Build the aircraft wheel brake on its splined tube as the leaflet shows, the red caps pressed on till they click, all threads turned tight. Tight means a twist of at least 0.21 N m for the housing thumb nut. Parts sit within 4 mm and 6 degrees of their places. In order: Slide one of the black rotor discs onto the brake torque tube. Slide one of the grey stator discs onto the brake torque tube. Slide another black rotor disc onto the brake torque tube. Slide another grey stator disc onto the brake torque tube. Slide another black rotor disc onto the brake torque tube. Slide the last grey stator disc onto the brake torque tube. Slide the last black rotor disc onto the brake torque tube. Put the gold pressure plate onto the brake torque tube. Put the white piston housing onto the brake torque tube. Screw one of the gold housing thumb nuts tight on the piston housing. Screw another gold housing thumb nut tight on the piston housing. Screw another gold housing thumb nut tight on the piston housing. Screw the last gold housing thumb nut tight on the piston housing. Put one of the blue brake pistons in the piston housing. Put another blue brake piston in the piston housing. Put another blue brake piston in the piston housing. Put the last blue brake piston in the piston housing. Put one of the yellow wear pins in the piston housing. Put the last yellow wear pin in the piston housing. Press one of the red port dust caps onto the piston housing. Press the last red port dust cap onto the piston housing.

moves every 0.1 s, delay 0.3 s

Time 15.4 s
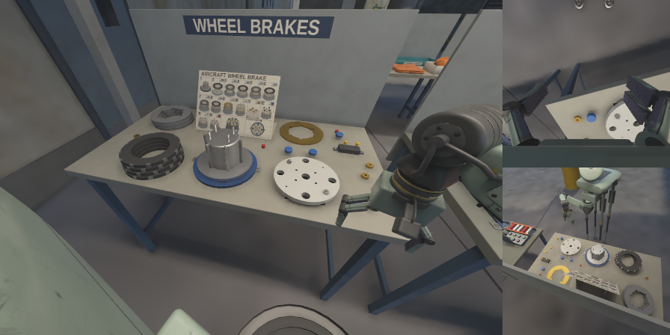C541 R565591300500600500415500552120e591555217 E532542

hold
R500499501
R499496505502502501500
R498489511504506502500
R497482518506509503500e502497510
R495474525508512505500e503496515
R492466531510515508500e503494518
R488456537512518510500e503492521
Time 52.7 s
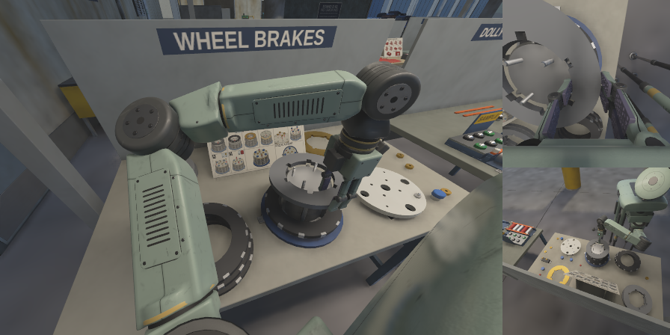C540 R548583324499600504530504405046e460539318 E466540

R500502500503500501500e502508505
R500503500503500501500e503511507
R501503499e503507505
R500502499e500501501
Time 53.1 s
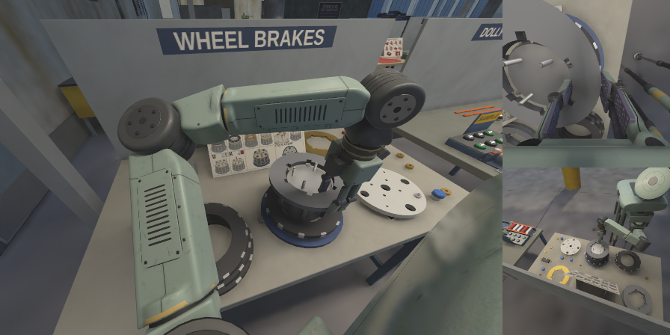C540 R548585324497600508530509405046e461539319 E466540

R500501500e500498499
R500499500e500497499
Re500497499
hold
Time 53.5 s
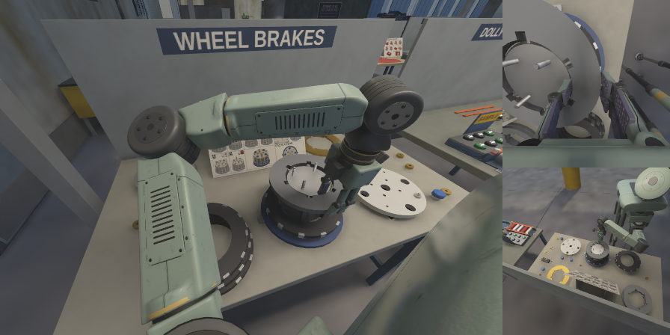C540 R548587323497600509530510405046e461543321 E466540

R500498501
R499498504
R497498507
R497498508
R497500509502500501510
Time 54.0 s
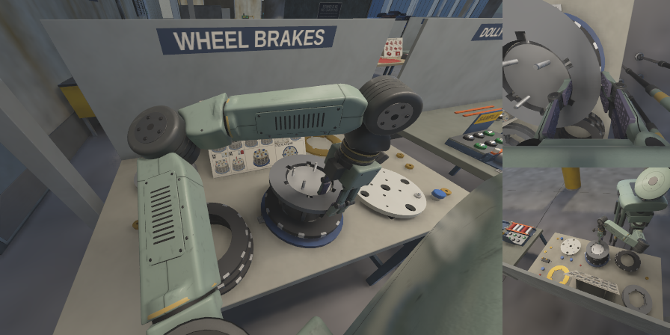C540 R548587324497600509530510405046e461544321 E466540

R497501509503499501505
hold
R499500503508500502500
R499499502514500504500
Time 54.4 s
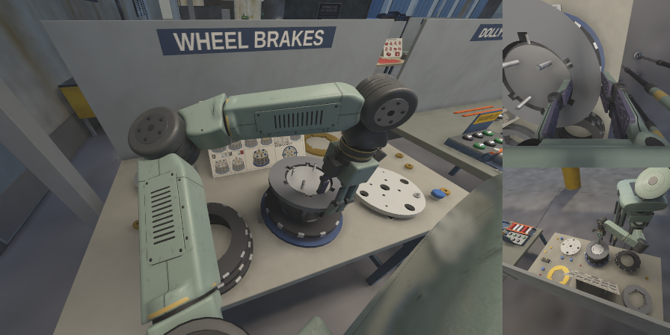C540 R548587325497600507529508405051e461544322 E466540

R499498502517500505500
R499499502517500505477e510485495
R500501499517500505500
R501503497516500505500e516493501
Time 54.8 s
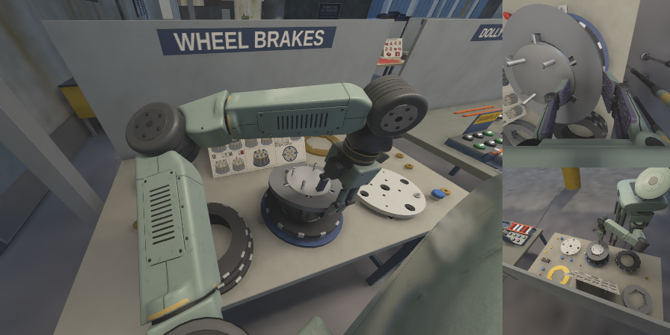C540 R548586325495598517529518406054e462541321 E466540

R500511500511500503500e513509509
R498520505e505514509
R498526507e501512507
R498527507e501510505
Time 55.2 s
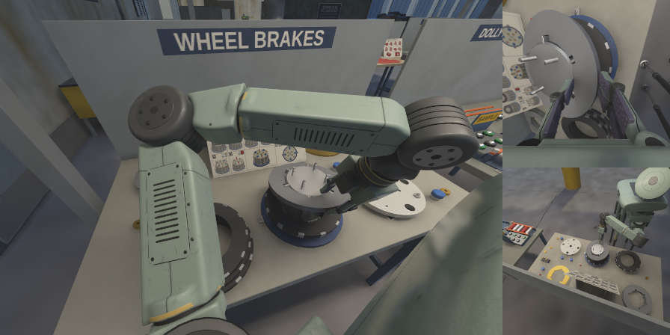C540 R549585322488592538527540412038e468535319 E466540

R498527507
R497528507
R497524506502499501500
R497521506
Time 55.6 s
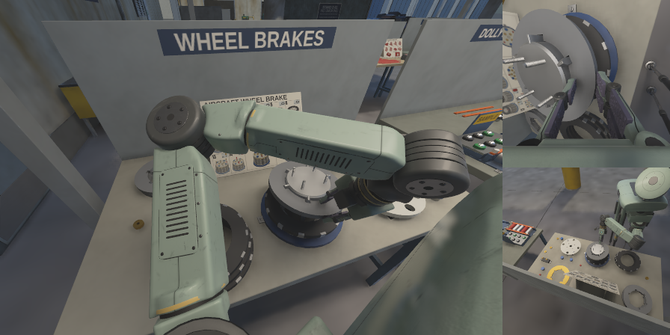C540 R549594321488591541527542413033e470540323 E466540

R497517506
R497513506
R497512506
R497511506
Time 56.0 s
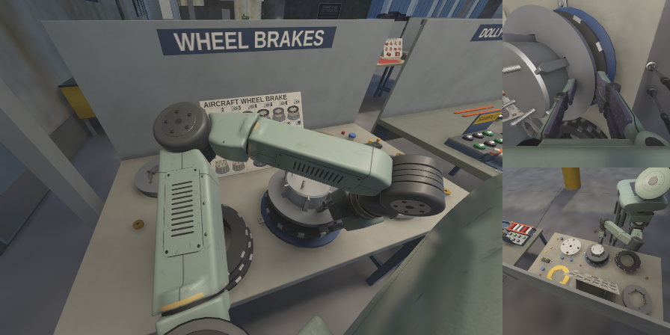C540 R549603321488591540527542413033e471543324 E466540

R497507506
hold
hold
R500500498
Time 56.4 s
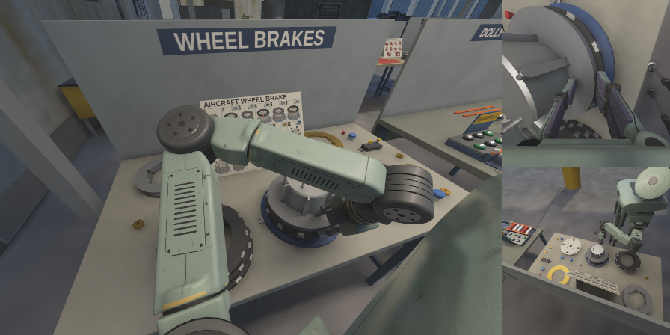C540 R549608321488591540527542413034e471545325 E466540

R503498490501499500500
R504493486492500497500
R504485486483500495534
R501472490480499494500e483515502
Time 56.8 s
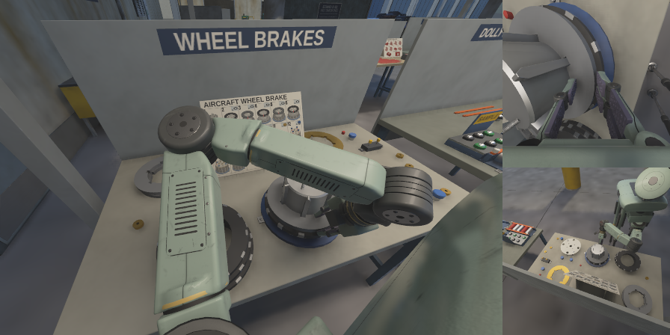C540 R550608320487590541527543414032e472545325 E466540

R498459493483497495500e485507499
R490455496490492497500
R480458498496486499500
R466479499499477500500
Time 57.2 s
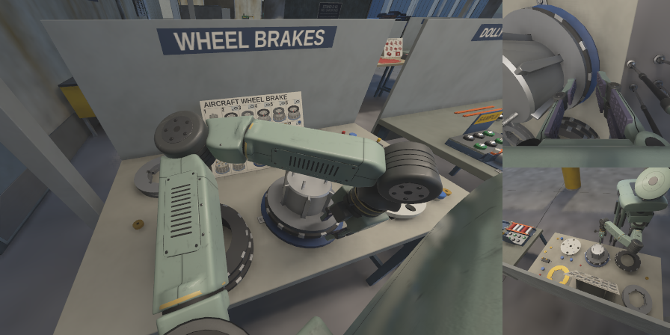C540 R551601315493597522530523407038e468548325 E466540

R454502499499469500500
R447516499499464499500
R445521501499461499500e446508471
R446522505499460499500e449511468
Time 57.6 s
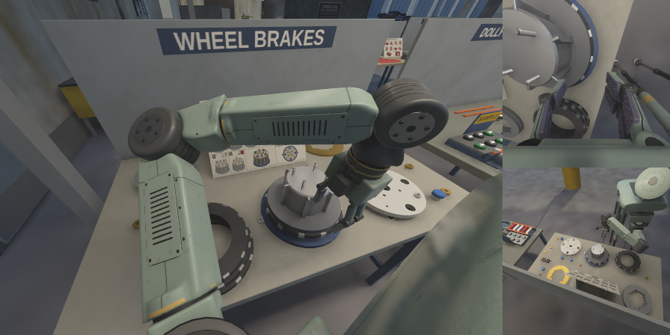C540 R542585314494599512549513414065e459544321 E466540

R446523509499460500500
R448522513499460500500
R450521516499460499500
R456518515500465499500
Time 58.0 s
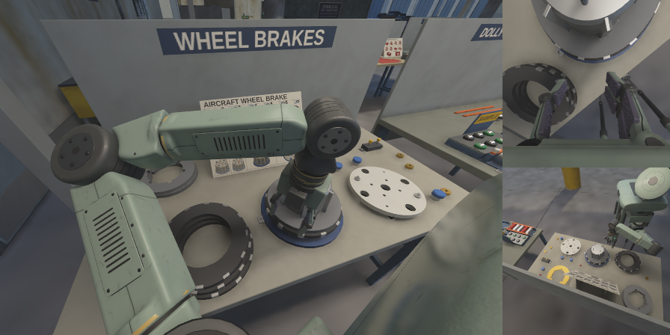C540 R519593314491599506589511455065e435547308 E466540

R464516513500472500500
R473513510500481500500
R481510508500488500500e490508488
R491505504501494500500
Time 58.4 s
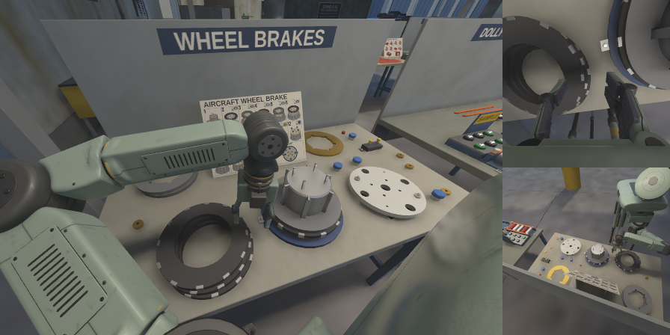C540 R498602320491600499599509511065e419551291 E466540

hold
R500500500
hold
hold
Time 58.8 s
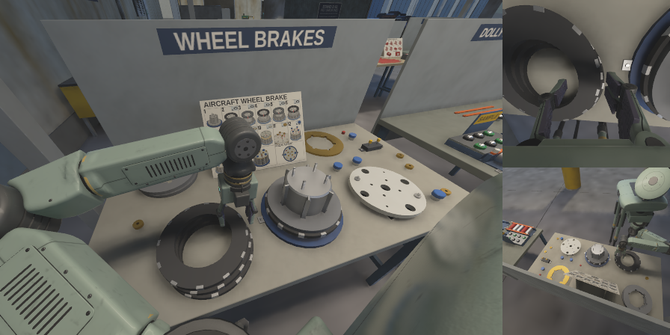C540 R489607324492600497595508531065e414554284 E466540

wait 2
R503502494500506500500
R506505488500511500494
R507508486500513500500
R506512488500512500500
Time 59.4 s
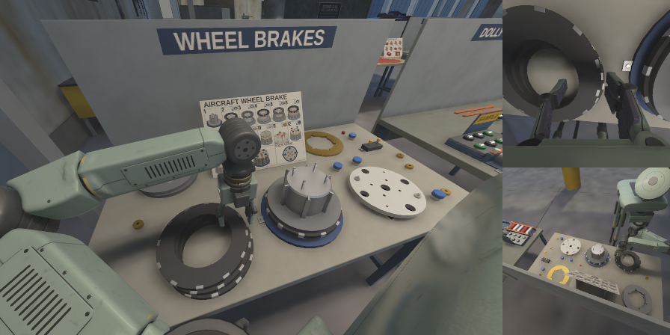C540 R489607324492600497595508531065e413554284 E466540

R504514492500507500500
R501514497
R500509500
hold
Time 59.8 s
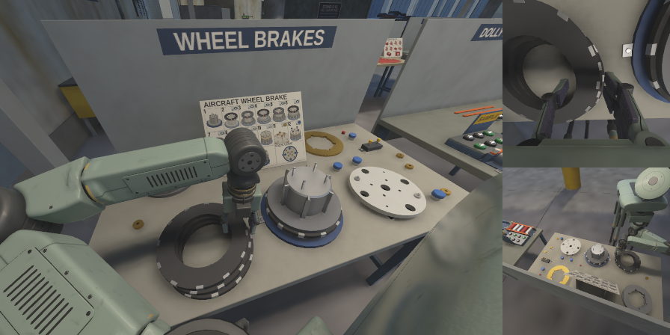C540 R492610319492600499599508514059e413556285 E466540

hold
hold
R500500500500500500473
hold
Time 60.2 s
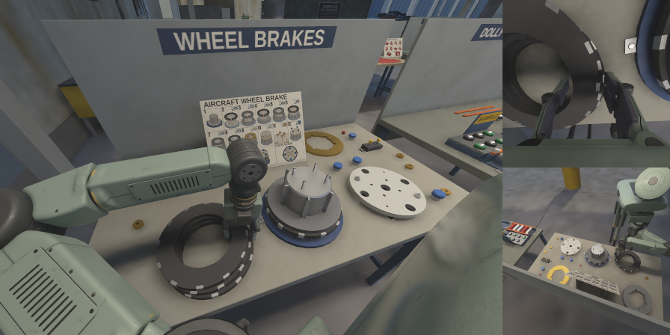C540 R492614318492600499599508513059e413558286 E466540

hold
hold
hold
hold
hold
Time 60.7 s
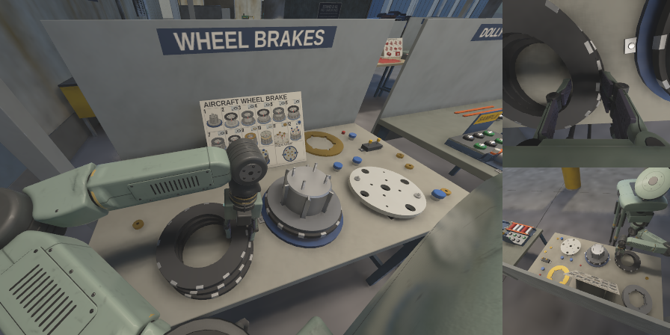C540 R492614318492600499599508513046e413558286 E466540

hold
hold
R500499500
R499494500500500498500
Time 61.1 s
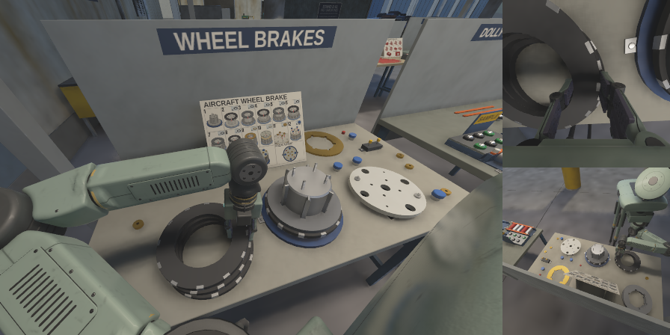C540 R492614318492600499599509513043e413558286 E466540

R498486500501500493500
R496476499501500488500
R492467499502500483500e480525467
R490461499502500482500
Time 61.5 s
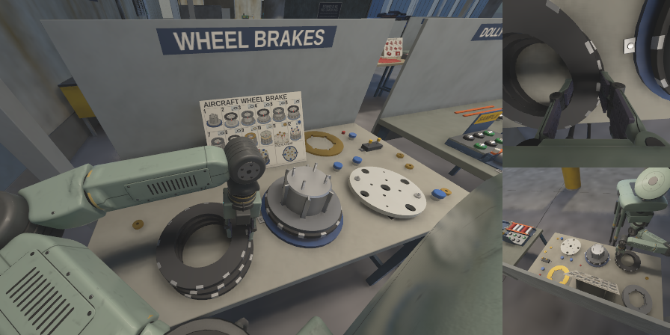C540 R492613318494600499599506513043e412558285 E466540

R490457500502500484500
R502456500501506491500
R521459503500516498500
R536466505500524501500
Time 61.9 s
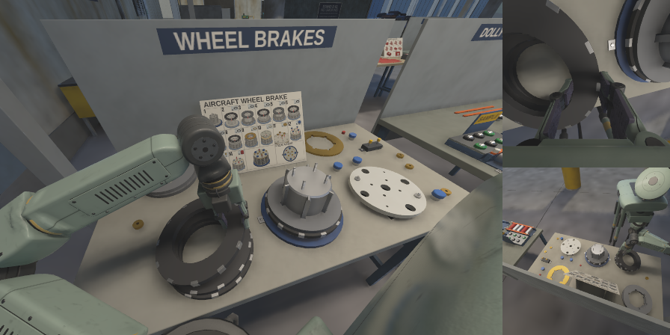C540 R488598317521598503597479512043e405568271 E466540

R542469506500527502500e529467549
R542469505500528502500e533462543
R542469505500528502500e537466542
R540471506501527501500e540477543
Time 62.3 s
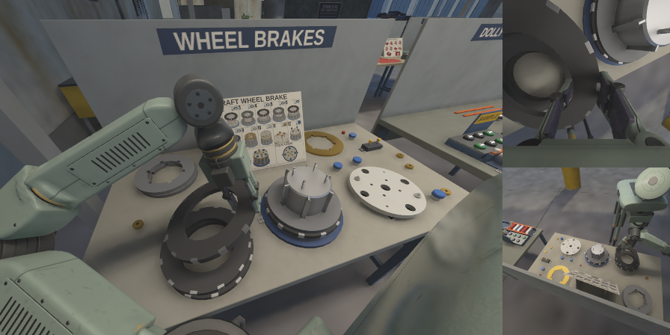C540 R498582319527596496595473486043e408564279 E466540

R537474506501524501500
R539474505501524501500
R542474505501524501500
R542479506501525501500
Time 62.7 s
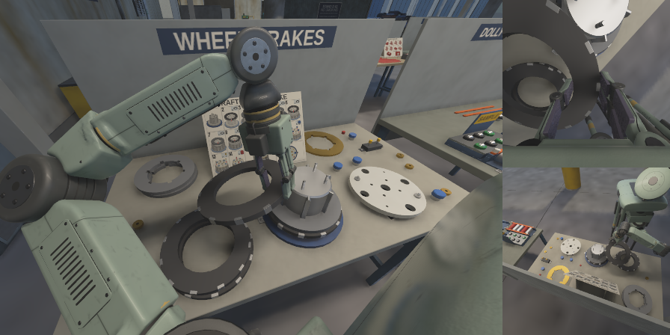C540 R516570321523596485581473448043e424552298 E466540

R542483506502527501500
R539492505502526501500
R535504505502523501500
R526513504502516501500
